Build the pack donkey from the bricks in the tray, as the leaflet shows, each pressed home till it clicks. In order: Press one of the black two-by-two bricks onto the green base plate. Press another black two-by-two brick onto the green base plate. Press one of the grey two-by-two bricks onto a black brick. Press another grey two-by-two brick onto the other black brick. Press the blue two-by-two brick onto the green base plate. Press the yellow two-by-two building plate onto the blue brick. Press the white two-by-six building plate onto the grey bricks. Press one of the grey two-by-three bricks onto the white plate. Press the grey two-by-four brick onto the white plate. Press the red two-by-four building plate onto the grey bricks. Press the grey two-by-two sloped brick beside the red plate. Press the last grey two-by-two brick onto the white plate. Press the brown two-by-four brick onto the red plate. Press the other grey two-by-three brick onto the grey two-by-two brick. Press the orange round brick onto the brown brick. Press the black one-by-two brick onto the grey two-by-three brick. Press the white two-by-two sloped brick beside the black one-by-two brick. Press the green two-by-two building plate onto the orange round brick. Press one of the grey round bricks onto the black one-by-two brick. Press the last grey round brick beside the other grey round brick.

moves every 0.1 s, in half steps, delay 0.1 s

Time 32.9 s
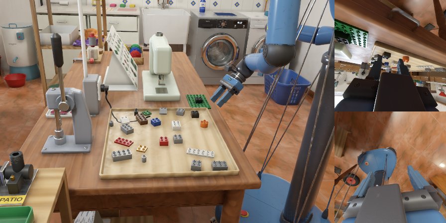C526 R632623624500600500566500575094e690557570 L556635549437574475537500407043e592561489

L494500497502490495500
L487500493505478488500
L484500491509466484500
L478498489514458479500
L476498488517452477500
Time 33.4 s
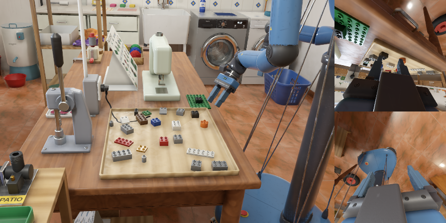C526 R632623624500600500566500575094e690557570 L553635547450581468554500416043e595562491

L474500489520448478500
L472500490522448482500
L471498493525448482500
L471498493526446484500
L469496494527446488500
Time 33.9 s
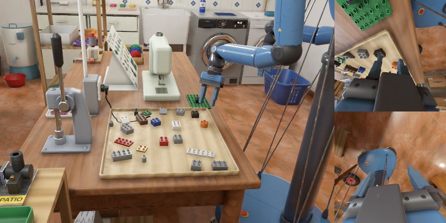C526 R632623624500600500566500575094e690557570 L546635545484594471588500452043e602563499

L468496495528448492500
L467496497528448494500
L468496499528452497500
L471498497522458499500
L480508497516472500500
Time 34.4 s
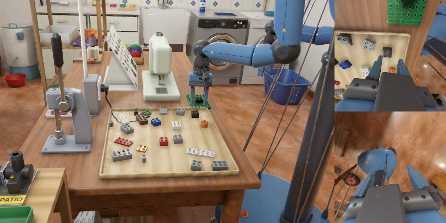C526 R632623624500600500566500575094e690557570 L537634544500600494600500498043e604563506

L490518498510484502500
L497514499
L500504500
hold
L500500500500500500500
L500504500
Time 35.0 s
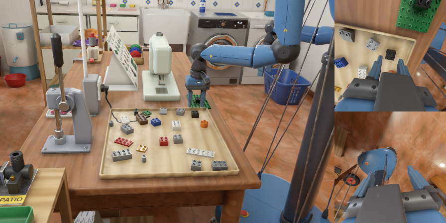C526 R632623624500600500566500575094e690557570 L535636544500600500600500509043e604563507

L500524500
L500544500500502500500
L500548500
L500540500
L500522500
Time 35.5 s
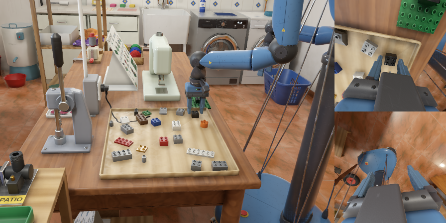C526 R632623624500600500566500575094e690557570 L535646544500600500600500509043e602564508

L500506500
hold
L500500500500500500476
hold
hold
hold
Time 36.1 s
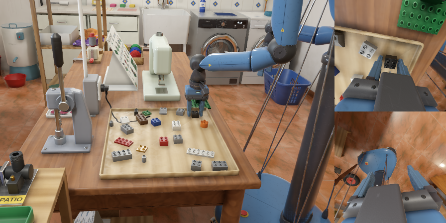C526 R632623624500600500566500575094e690557570 L535647544500600500600500509035e602564508

hold
hold
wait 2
L501474502
L502450508
L505450543
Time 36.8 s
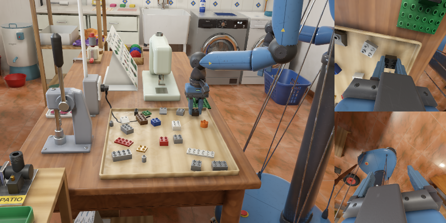C526 R632623624500600500566500575094e690557570 L535645544500600500600500509030e602564508

L510462583
L512480612
L513496627
L514502633
L515502630
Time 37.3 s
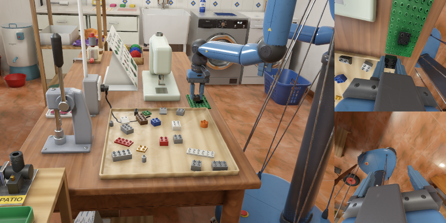C526 R632623624500600500566500575094e690557570 L538637570500600499600500509030e594564512

L516500623
L514502611
L510512578
L506520545
L502514517
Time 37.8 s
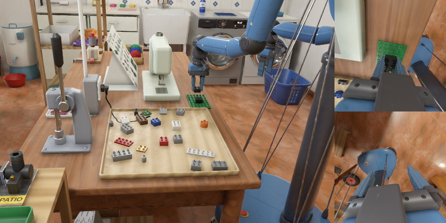C526 R632623624500600500566500575094e690557570 L541639596500600499600500509030e582562530

L500504504
hold
hold
L499512498
L499526498499500503500
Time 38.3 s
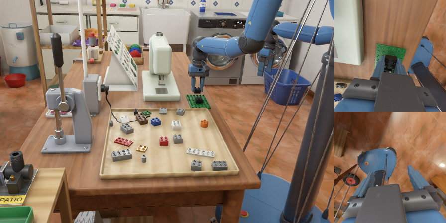C526 R632623624500600500566500575094e690557570 L542641598500600500600500509030e581562532

L500524500
L500516500
L498514501
L499512498
hold
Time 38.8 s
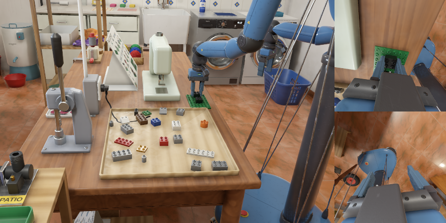C526 R632623624500600500566500575094e690557570 L541647599499600500600501509030e580561533

hold
L502508499
L502512499
L501516497
L501518497
hold
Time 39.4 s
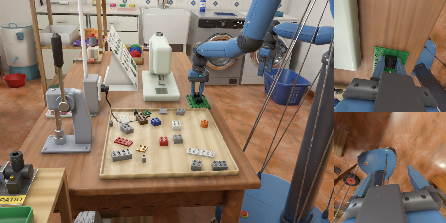C526 R632623624500600500566500575094e690557570 L541647599499600500600501509030e580561534

hold
L501508497
L501502497499500498510
L502500499
hold
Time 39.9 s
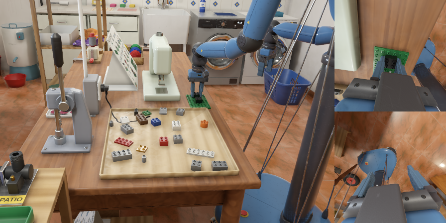C526 R632623624500600500566500575094e690557570 L541647599500600500600500509030e580561534

hold
hold
hold
L500496500
L499474498
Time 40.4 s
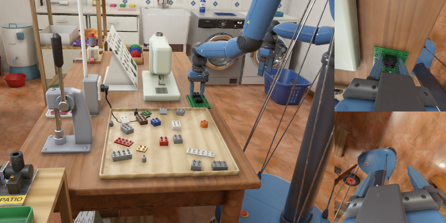C526 R632623624500600500566500575094e690557570 L542647598500600500600500509040e580561534

L498452492500500500503
L491450457
L480458420
L474476392
L470490376500498500500
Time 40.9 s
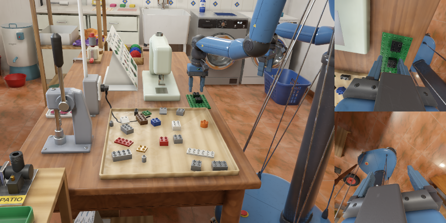C526 R632623624500600500566500575094e690557570 L538636587500600500600500509043e584563525

L468498372
L469498374
L470498371498498501500
L470496371
L468496372498498501500
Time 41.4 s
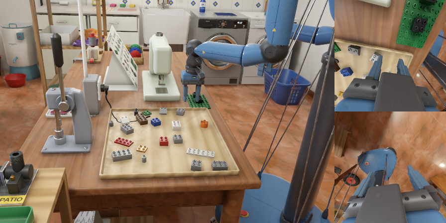C526 R632623624500600500566500575094e690557569 L530635552500600501599500510043e596564511

L468498372
L470498371497498499500
L470496371
L468496372
L469498374498498501500
